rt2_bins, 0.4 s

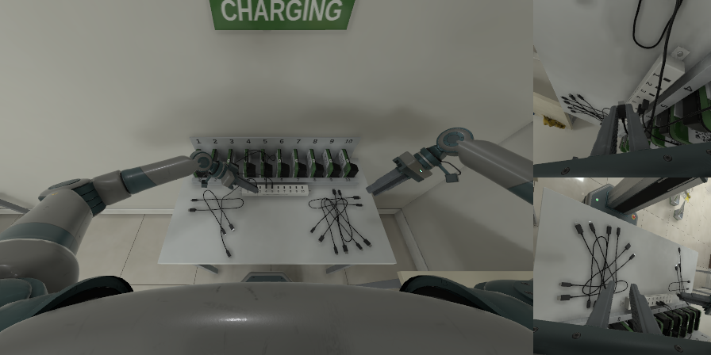R 457 -399 220, -15 55 -82, 0 83 56, 28. L 528 53 116, -3 -70 -71, 85 36 -39, 15. Base. Head 0 56. Camera 126 -2 803, 56 0 -83, 0 -100 0

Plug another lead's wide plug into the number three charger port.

0 128 128 128 128 128 128 200 159 122 112 135 72 72 255 128 128 128 128 128
